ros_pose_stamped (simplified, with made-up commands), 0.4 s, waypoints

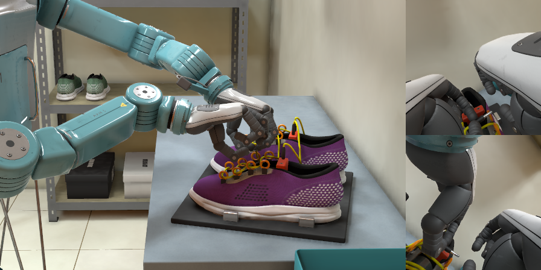R 647 -13 147, 64 10 -76, 75 11 65, 8, tips 18 31 106, 18 63 108, 6 43 74. L 643 29 130, 25 -39 -88, -97 -5 -25, 0, tips 17 -37 106, 19 -53 108, 7 -45 63. Base. Camera 834 -1166 555, -23 92 -31, 97 24 1
right_pose: {position: {x: 0.6468, y: -0.0132, z: 0.1472}, orientation: {x: 0.614, y: 0.711, z: 0.261, w: 0.224}}
right_gripper: {position: 0.0076}
right_thumb: {thumb_x: 0.0176, thumb_y: 0.0305, thumb_z: 0.1061}
right_index: {index_x: 0.0181, index_y: 0.0631, index_z: 0.1077}
right_middle: {middle_x: 0.0064, middle_y: 0.0433, middle_z: 0.0737}
left_pose: {position: {x: 0.6429, y: 0.0285, z: 0.1295}, orientation: {x: 0.686, y: -0.687, z: 0.235, w: 0.053}}
left_gripper: {position: 0.0000}
left_thumb: {thumb_x: 0.0170, thumb_y: -0.0370, thumb_z: 0.1058}
left_index: {index_x: 0.0189, index_y: -0.0529, index_z: 0.1081}
left_middle: {middle_x: 0.0068, middle_y: -0.0452, middle_z: 0.0628}
base: {forward: 0.0000, left: 0.0000, turn_left: 0.000}

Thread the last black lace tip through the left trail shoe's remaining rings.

right_pose: {position: {x: 0.6563, y: -0.0158, z: 0.1475}, orientation: {x: 0.604, y: 0.668, z: 0.396, w: 0.177}}
right_gripper: {position: 0.0080}
right_thumb: {thumb_x: 0.0176, thumb_y: 0.0305, thumb_z: 0.1060}
right_index: {index_x: 0.0181, index_y: 0.0631, index_z: 0.1076}
right_middle: {middle_x: 0.0064, middle_y: 0.0433, middle_z: 0.0739}
left_pose: {position: {x: 0.6501, y: 0.0337, z: 0.1322}, orientation: {x: 0.690, y: -0.696, z: 0.181, w: -0.082}}
left_thumb: {thumb_x: 0.0186, thumb_y: -0.0465, thumb_z: 0.1009}
left_index: {index_x: 0.0213, index_y: -0.0424, index_z: 0.1007}
base: {forward: 0.0000, left: -0.0003, turn_left: -0.001}
